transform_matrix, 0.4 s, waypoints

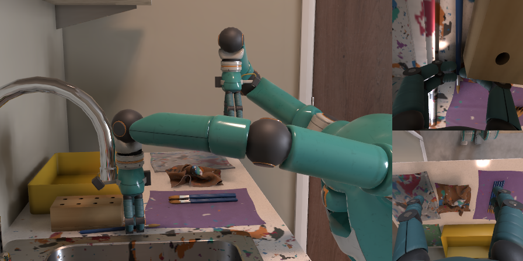R 386 -209 176, -1 0 -100, 0 100 0, 126, tips 0 -75 146, 12 74 147, -12 74 147. L 666 139 -1, -2 0 -100, 9 -100 0, 3, tips 0 11 129, 12 -10 130, -12 -8 130. Base. Camera 637 1159 412, -11 -98 -18, -99 11 -1
right matrix: -1.000 0.000 -0.007 0.386 0.000 1.000 0.002 -0.209 0.007 0.002 -1.000 0.176; gripper: 0.126; thumb: 0.000 -0.075 0.146; index: 0.012 0.074 0.147; middle: -0.012 0.074 0.147
left matrix: 0.996 0.088 -0.021 0.666 0.088 -0.996 -0.004 0.139 -0.021 0.002 -1.000 -0.001; gripper: 0.003; thumb: 0.000 0.011 0.129; index: 0.012 -0.010 0.130; middle: -0.012 -0.008 0.130
base: 0.000 0.000 0.000

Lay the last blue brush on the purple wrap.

left matrix: 0.996 0.088 -0.022 0.666 0.088 -0.996 -0.005 0.140 -0.022 0.003 -1.000 0.003; gripper: 0.000; thumb: 0.000 0.010 0.128; index: 0.012 -0.009 0.129; middle: -0.012 -0.006 0.129
